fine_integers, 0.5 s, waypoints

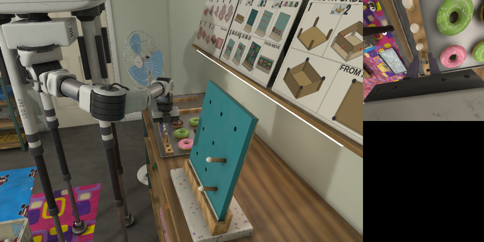R 211 420 862, -1 -1 -100, -4 100 -1, 24. Base. Camera 1241 321 1430, -89 15 -44, 17 98 -2
21061,42045,86198,613,-31315,136,2398,0,0,0

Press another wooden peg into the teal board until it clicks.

21059,42044,85298,610,-31330,120,0,5,-2,-1
